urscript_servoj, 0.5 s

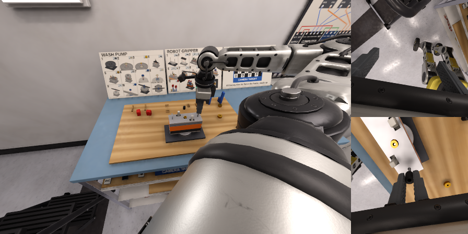R joints 75 107 -79 128 -89 84 -11, 258 -430 167, 0 -1 -100, 54 -84 1, 15. L joints 15 119 12 114 128 -101 27, 288 365 388, 0 0 -100, 0 -100 0, 110. Torso joints 448. Base. Head -51 45. Camera 92 -63 504, 45 -55 -70, -77 -63 0
servoj([1.3018, 1.8747, -1.3793, 2.2330, -1.5549, 1.4726, -0.1999]) # right
rq_move(220) # right
servoj([0.2544, 2.0804, 0.2067, 1.9973, 2.2324, -1.7578, 0.4796]) # left
rq_move(0) # left
set_torso([0.448])
set_base([0.000, 0.000, 0.0000])
set_head([-0.8848, 0.7810])

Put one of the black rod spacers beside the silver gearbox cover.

servoj([1.2575, 1.8642, -1.4387, 2.2281, -1.6103, 1.3853, -0.1910]) # right
rq_move(255) # right
servoj([0.2566, 2.0790, 0.2052, 1.9976, 2.2316, -1.7588, 0.4793]) # left
set_base([0.000, 0.000, 0.0001])
